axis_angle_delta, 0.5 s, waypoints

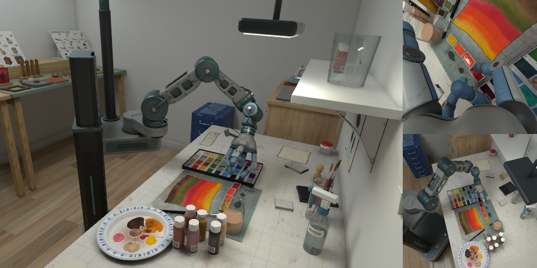R 402 -434 69, -39 -46 -80, 52 61 -60, 84, tips 0 -126 136, 24 0 158, 0 -23 98, -24 0 158. Base. Camera -73 -1317 629, 31 87 -38, 95 -31 6

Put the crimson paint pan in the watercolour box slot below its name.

position: 0.5 0.0 -3.5; rotation: -0.66 -0.75 -0.05 0.5; gripper: 8.4; thumb: 0.0 0.1 -0.1; index: -0.1 0.0 0.0; middle: 0.0 0.0 0.0; ring: 0.1 0.0 0.0
base: 0.0 0.0 0.0
